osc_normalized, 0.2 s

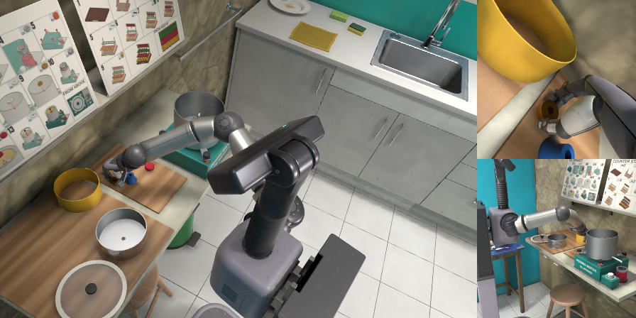R 613 -46 22, 0 0 -100, 98 19 0, 25, tips 13 19 105, 20 58 106, 5 57 105, -8 34 52. Base. Camera -54 388 1020, 31 -60 -74, -79 -60 16

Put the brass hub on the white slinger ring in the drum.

[-0.027, -0.106, 0.155, 0.000, 0.000, 0.000, 0.74, 0.001, -0.006, 0.000, 0.000, 0.000, 0.000, 0.000, 0.000, 0.000, 0.000, 0.000, -0.007, 0.000, 0.000, 0.000]
